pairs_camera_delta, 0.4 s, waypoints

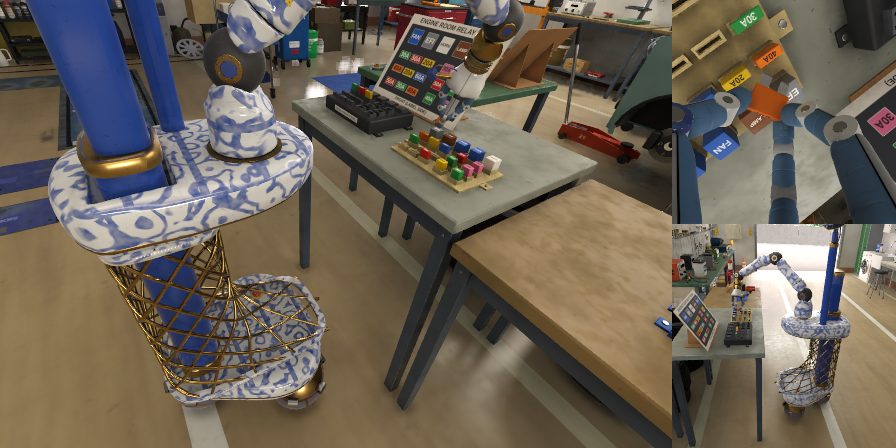R 294 -292 866, -16 45 88, 49 -74 47, 15, tips 0 -37 146, 5 2 146, -5 2 147. Base. Camera 1254, 7 -77 -63

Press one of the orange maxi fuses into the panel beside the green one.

position x=-10 y=+8 z=-12 rotation rx=-2.6 ry=+0.7 rz=-16.1 grip=+18 thumb thumb_x=+0 thumb_y=+29 thumb_z=-12 index index_x=-34 index_y=-18 index_z=-32 middle middle_x=+34 middle_y=-19 middle_z=-32 | base forward=+0 left=+0 turn_left=+0.0
